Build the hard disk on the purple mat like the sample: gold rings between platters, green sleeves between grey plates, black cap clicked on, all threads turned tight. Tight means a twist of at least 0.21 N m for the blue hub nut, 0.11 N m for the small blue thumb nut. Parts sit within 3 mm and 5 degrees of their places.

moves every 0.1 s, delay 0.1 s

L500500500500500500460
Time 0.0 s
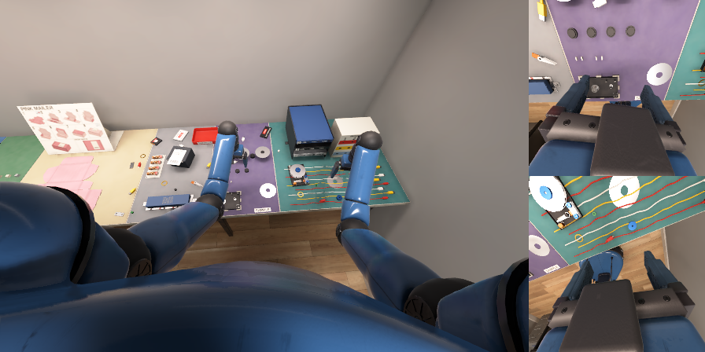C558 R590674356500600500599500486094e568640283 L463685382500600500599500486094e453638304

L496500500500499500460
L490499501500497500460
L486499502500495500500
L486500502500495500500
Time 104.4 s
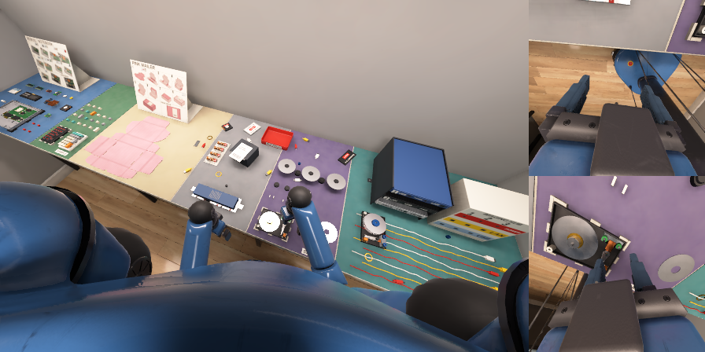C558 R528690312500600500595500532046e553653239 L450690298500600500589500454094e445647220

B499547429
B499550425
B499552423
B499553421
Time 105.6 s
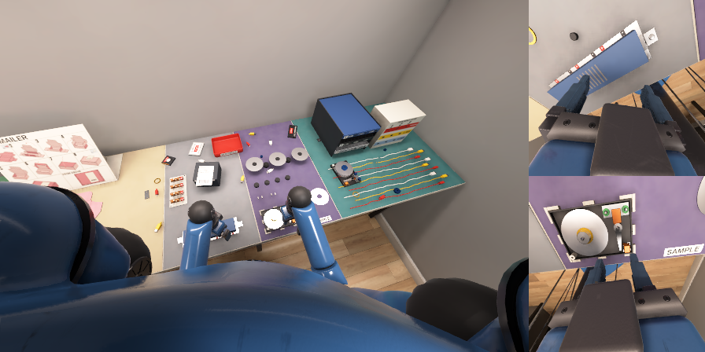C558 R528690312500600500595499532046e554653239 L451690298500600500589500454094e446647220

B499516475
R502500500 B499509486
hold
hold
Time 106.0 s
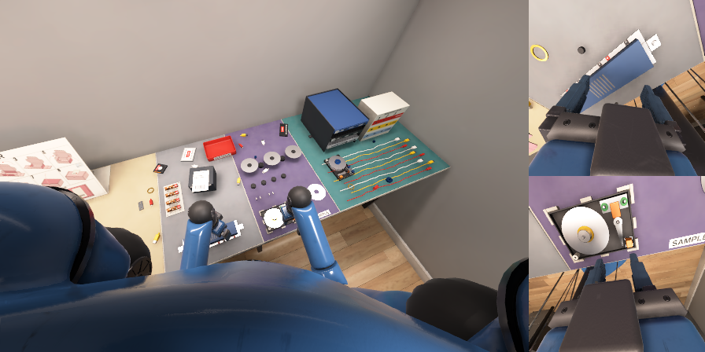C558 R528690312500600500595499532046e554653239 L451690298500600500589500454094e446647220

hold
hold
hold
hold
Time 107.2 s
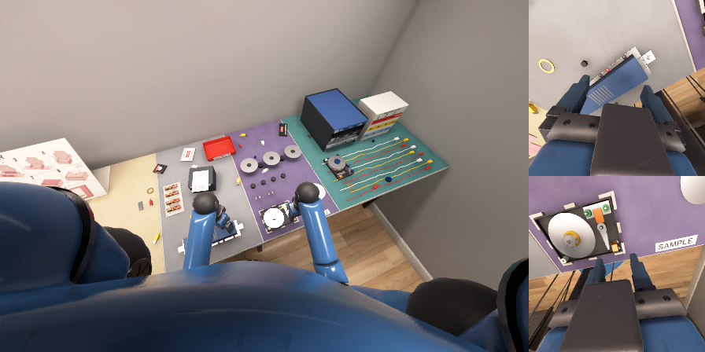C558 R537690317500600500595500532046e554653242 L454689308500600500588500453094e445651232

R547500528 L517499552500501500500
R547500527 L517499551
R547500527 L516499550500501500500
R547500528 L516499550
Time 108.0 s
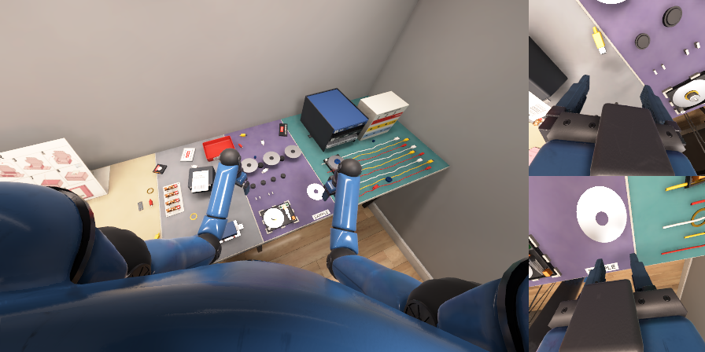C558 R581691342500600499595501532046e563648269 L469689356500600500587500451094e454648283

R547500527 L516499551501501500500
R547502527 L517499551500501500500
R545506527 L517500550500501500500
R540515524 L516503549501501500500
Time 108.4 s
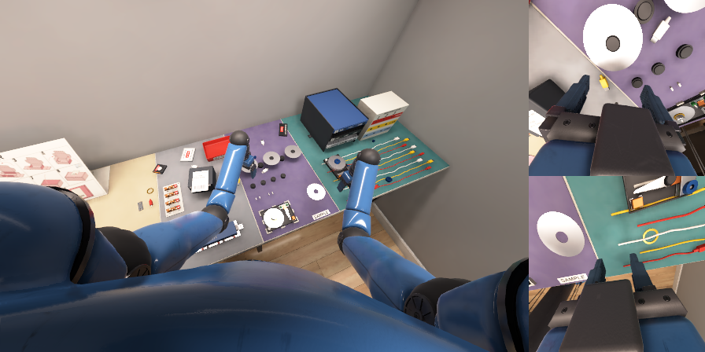C558 R602692354500600499595501532046e573639283 L477689378500600499586500450094e459637304

R532524519 L514505544501501500500
R519524511 L509508530
R506518504 L504509515
R500509500 L501506504
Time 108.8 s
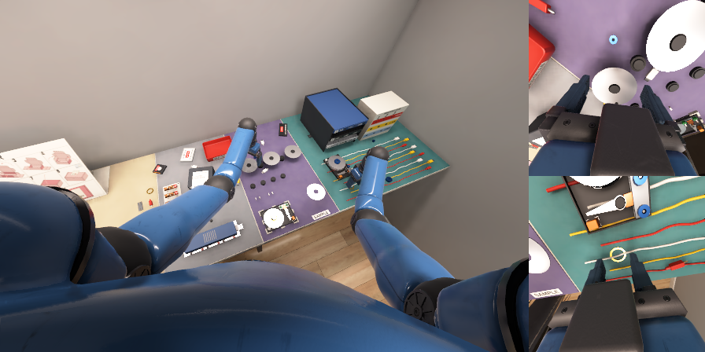C558 R613700360500600499595501532046e579633289 L481691393499600499586500449094e463626316

hold
hold
hold
L500501500
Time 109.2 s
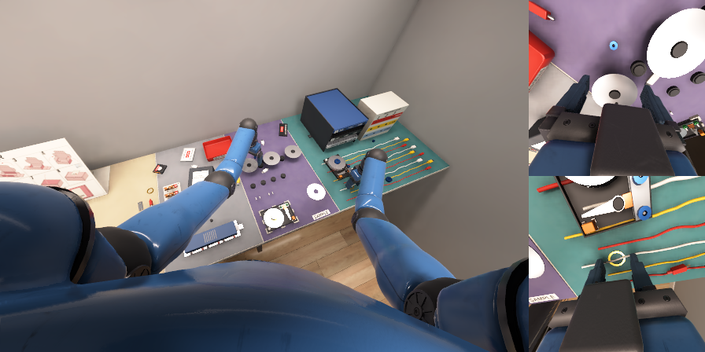C558 R614702361500600500595500532046e579633290 L482692395500600500586500449094e464624318

hold
R500500500
hold
hold
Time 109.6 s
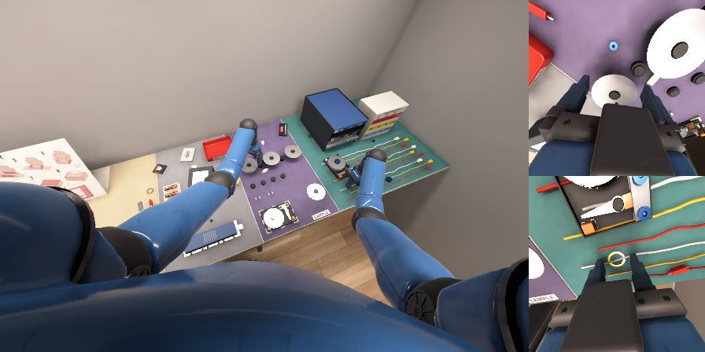C558 R614703361500600500595500532046e579633290 L482693395500600500586500449094e463624318

L500503500
L500507500500501499500
L500508500
L500507499
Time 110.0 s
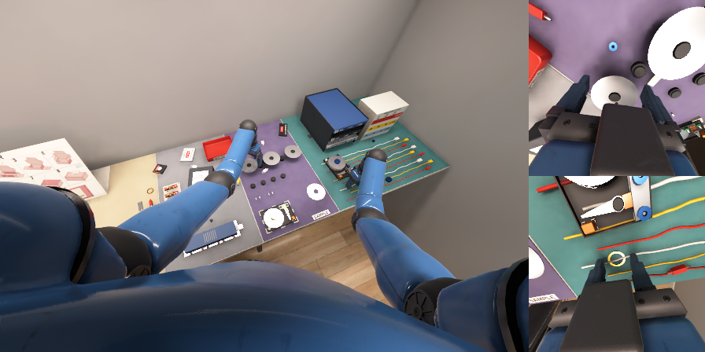C558 R614702361500600500595500532046e579633290 L482695395500600500585500448094e463624318

L499504496
L497501493
L496499493
L497499495
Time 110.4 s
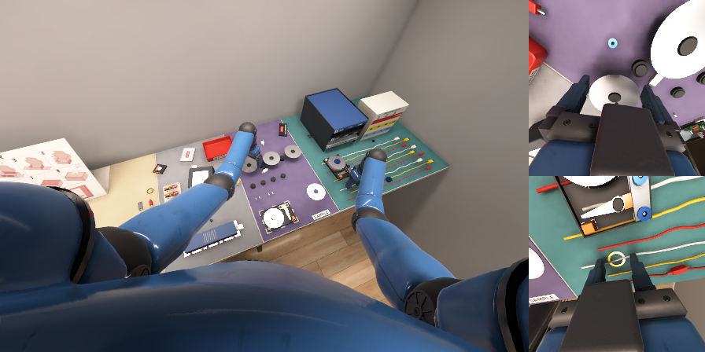C558 R614702361500600500595500532046e579633290 L481696393501600500585499448094e463626317

L498500497
hold
hold
hold
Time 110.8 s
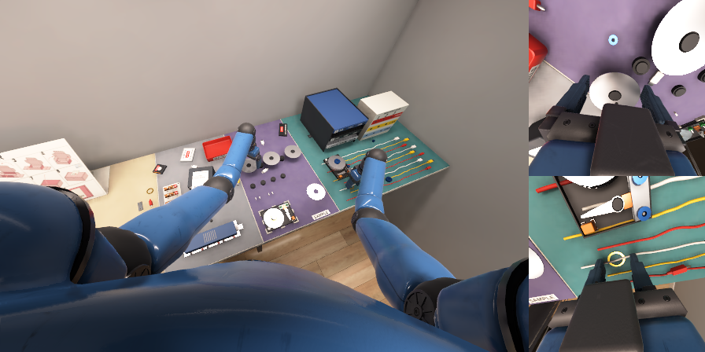C558 R613703361500600500595500532046e579633289 L481696392501600500585499448094e462628315

L499500499500500501490
hold
hold
hold
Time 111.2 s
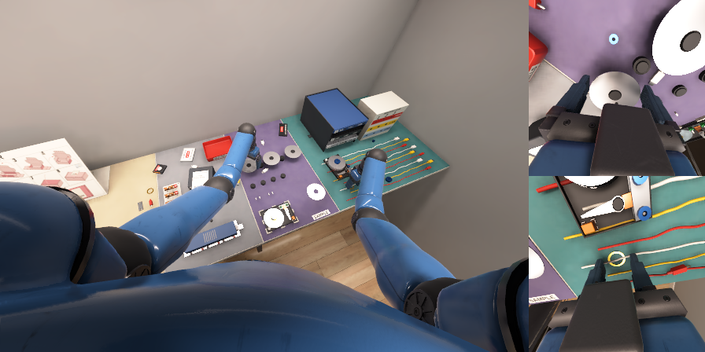C558 R613703361500600500595500532046e579633290 L481696392500600500585500448093e462628315

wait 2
R499504500501500500500 L500500500
R499508500 L500498500
R499509500 L501492498
R500506500 L504485492
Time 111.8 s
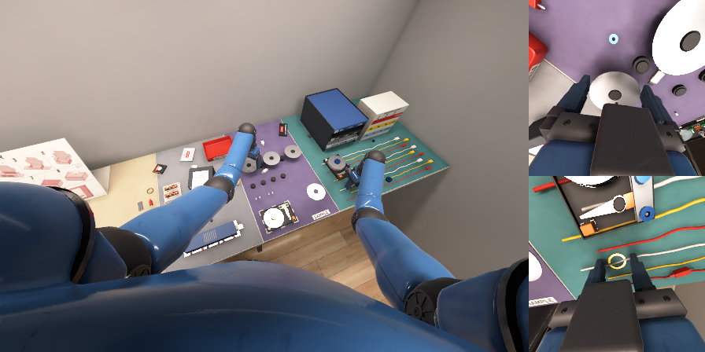C558 R613705361500600500595500532046e579633289 L481696392500600500585500448093e462627315

R500503500 L511487477500501500500
L517492463500502500500
L520497456500503500500
R500502500500500500478 L521499454
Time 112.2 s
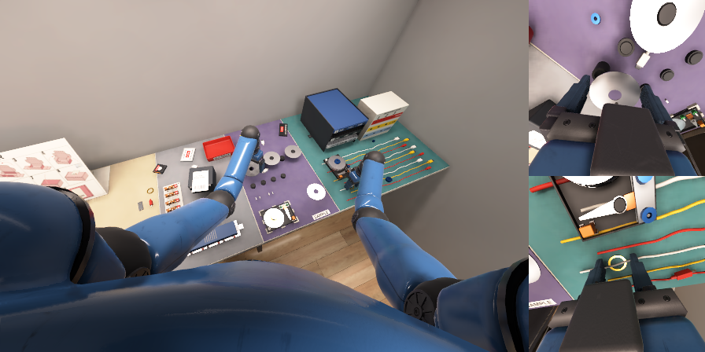C558 R613706361500600500595500532046e579633290 L487691378500600501584501446093e463638302

L522500453499502500500
L522500454499503500500
L522501454499503500500
L521501454499503500500
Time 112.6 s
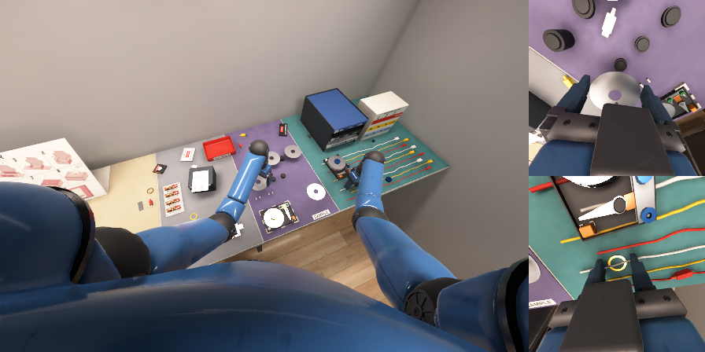C558 R613706361500600500595500532042e579633290 L495691360500600501582501443093e463644290

L521500454
L522500454500502499500
L522502454500503499500
L521504455499503500500
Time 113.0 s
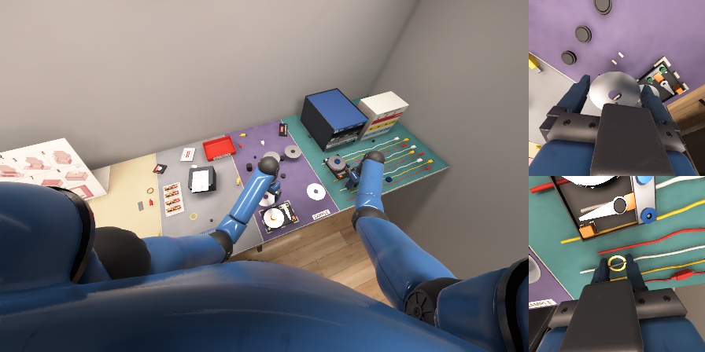C558 R613706361500600500595500532031e579633290 L505691340500600501580500440093e462649276

R500502499500500500490 L519508458499503500500
L517512464
L511515478
L505514491
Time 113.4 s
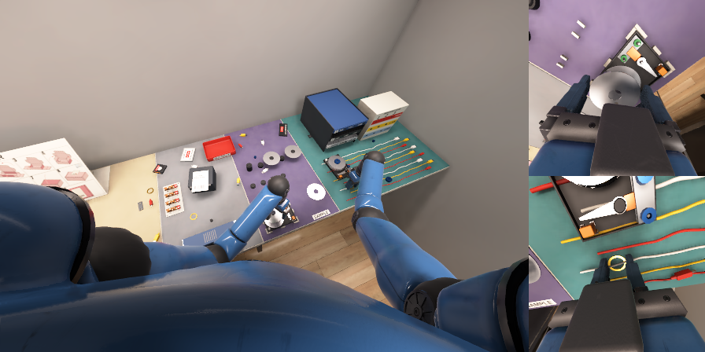C558 R613706361500600500595500532031e579633290 L512695323500600501578500437093e459652266

L501508498
hold
hold
hold
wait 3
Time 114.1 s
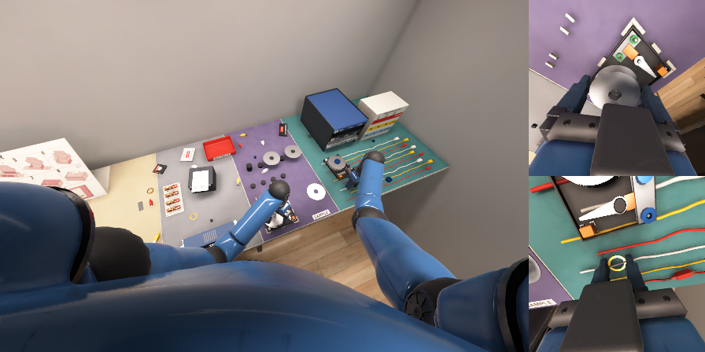C558 R613706361500600500595500532031e579633290 L513698322500600500578500437093e458652265

L502504500
L503508500500501501500
L502506500
L501504500500500500500
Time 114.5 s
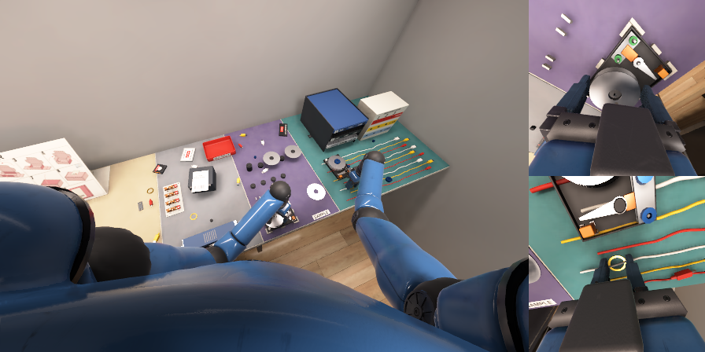C558 R613706361500600500595500532031e579633290 L513700322500600500577500437093e459652265

L500504500
L500504500
L500505500
L500505500
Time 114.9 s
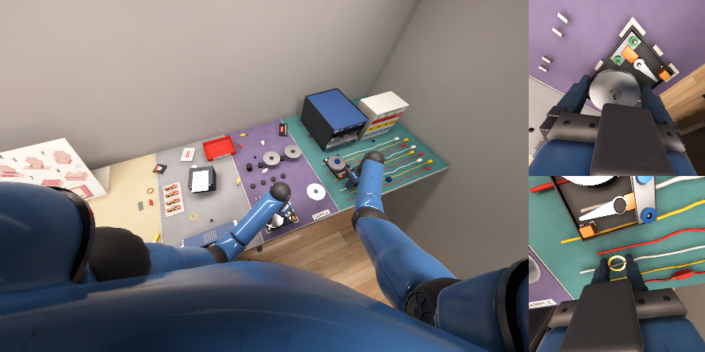C558 R613706361500600500595500532031e579633290 L514702322500600500578500437093e459652265

L500503500
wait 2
L500500500500500500510
hold
R500496499 L501498501
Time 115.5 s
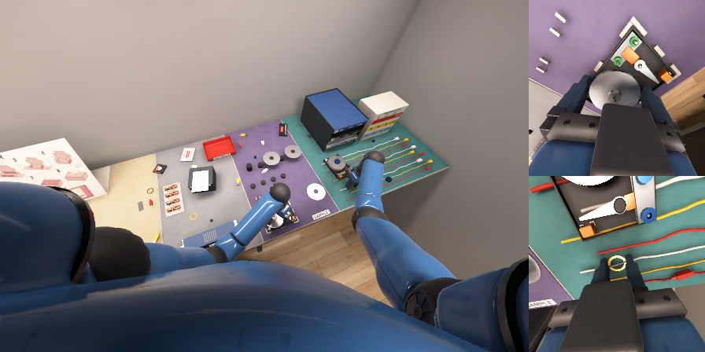C558 R613706361500600500595500532031e579633290 L513703322500600500578500437093e458652264

R500486499 L503495503
R493474497 L503490503
R480467492 L501485501
R467471486 L493480500500499500500
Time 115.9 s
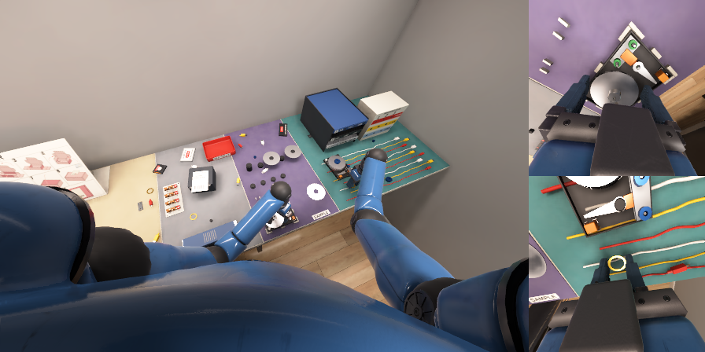C558 R611698360500600501595500532031e576636286 L514700322500600500578500437094e459652265

R457481482 L482478501500497500500
R451491479499499500500 L468482502500494500460
R450497479 L455489503500491500460
R450500479500499501500 L447495503500490500460
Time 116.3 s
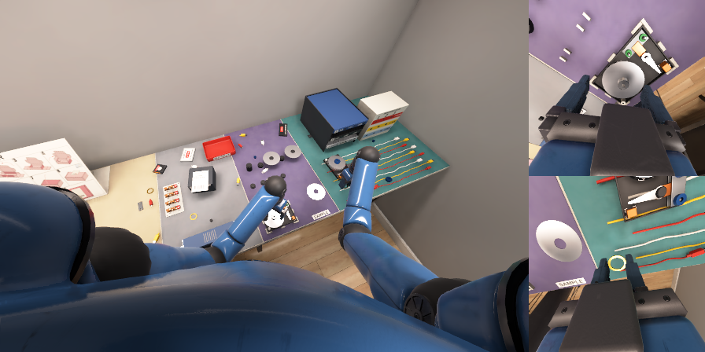C558 R595691354501600501594499533031e568643279 L507692323500600500581500441094e456652264

R449500479 L446498503500489501460
R449500478 L446500503500489501460
R450500478 L446501504500489500470
R451501479 L446500504500489500500
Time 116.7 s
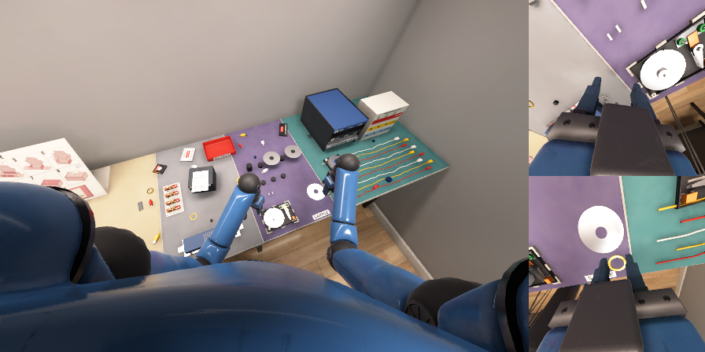C558 R573691344500600501594499534031e559649267 L484691325500600500589500455054e449653256

R451501480499499501500 L446500504500490501500
R450500480 L445501504500490501500
R450500479500499500500 L445501504500489501500
R451500479 L445500504500489501500
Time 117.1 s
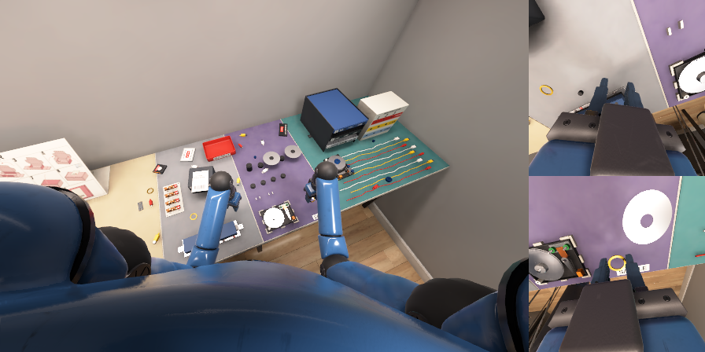C558 R552691336500600500594500534031e554651258 L460691326501600500595499469033e447653250

R451500479 L445500504500489501500
R450501480 L446500504500489501500
R450502480499499501500 L446500504500490501500
R453506480 L445500504500490501500
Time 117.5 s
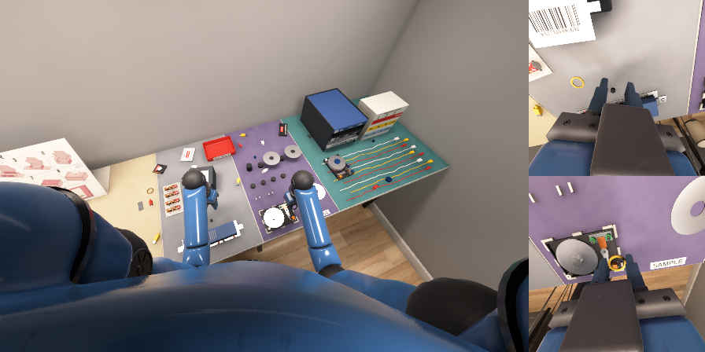C558 R530691326501600501594499535031e550652252 L436691328501600500599499486033e448653252

R457513482 L445500504500489501500
R467517487 L445500504500489501500
R483517494 L445500505500489501500
R495513498 L445500505500489501500
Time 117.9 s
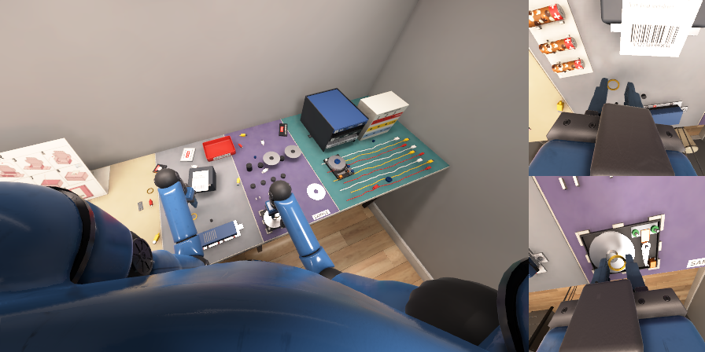C558 R512696319501600500593500536031e548653249 L412691329501600500600499502033e445653259

L445500505500489501500
R500502500 L445500505500490501500
R500500500 L445500504500490501500
L445500504500489501500
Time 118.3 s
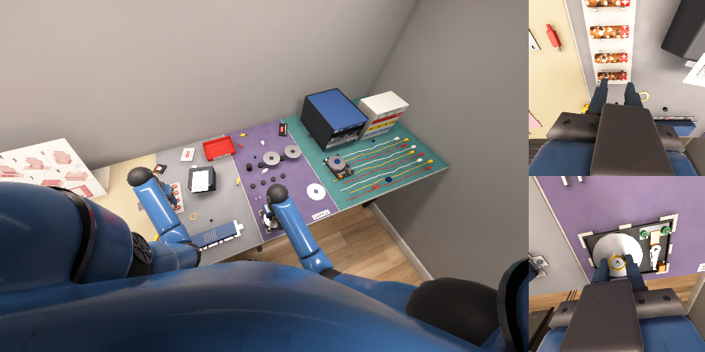C558 R510699318500600500593500536031e548653249 L388691331501600500598500518033e435651269

L445500505500489501500
L445500504500489500500
L445502504500489500500
L450510504500490501500
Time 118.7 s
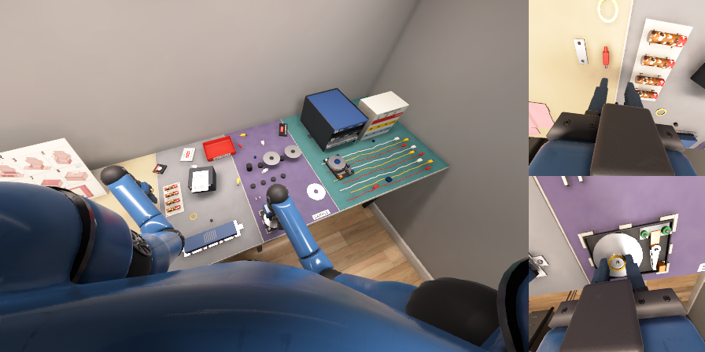C558 R510699318500600500593500536031e548653249 L365691333501600500594499534033e421646278

L456520503500491501500
L469523502500493501500
L485520502
L497514501
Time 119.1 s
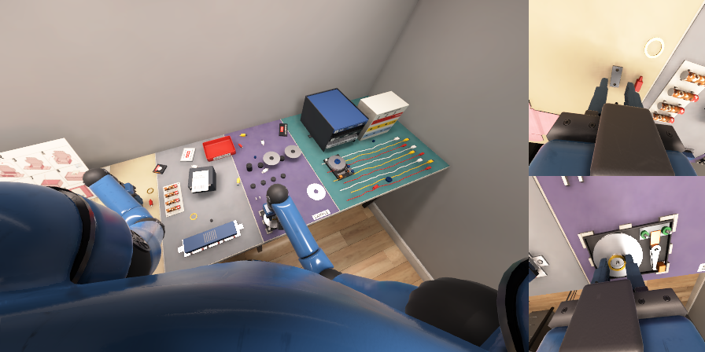C558 R511699318500600500593500536031e549653249 L345700334501600499588500547033e408638285

L500506501
hold
hold
hold
